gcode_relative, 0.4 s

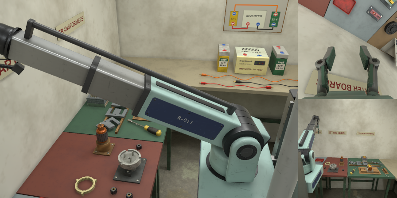R 737 160 501, 10 11 -99, -57 82 4, 54. Base. Camera 167 666 890, 19 -84 -51, -98 -20 -3

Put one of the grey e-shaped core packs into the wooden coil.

G91 G1 X-11.4 Y-80.0 Z-43.3 A-4.5 B-2.3 C6.9 S44.2
M100 (base) 0.3 0.0 0.0
